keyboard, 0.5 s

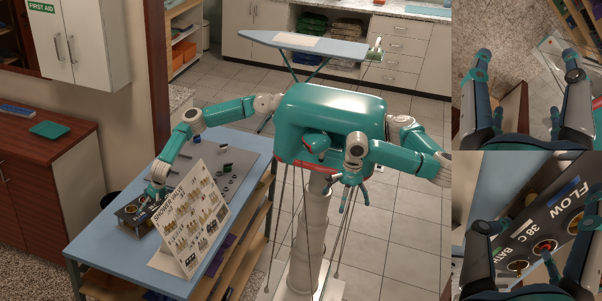R -280 1247 1455, -21 97 16, -77 -26 58, 68, tips 0 -38 123, 97 0 108, 0 44 124, -97 0 108. L 433 958 1169, 0 100 0, -92 0 39, 126, tips 0 73 123, 73 0 123, 0 -73 123, -73 0 123. Base. Camera 1348, 1 55 83, 100 -2 0

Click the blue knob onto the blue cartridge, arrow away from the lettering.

R> a5 r37 w82 k7 q11 l11 x4 thumb 0 -1 0 middle 0 -5 -1
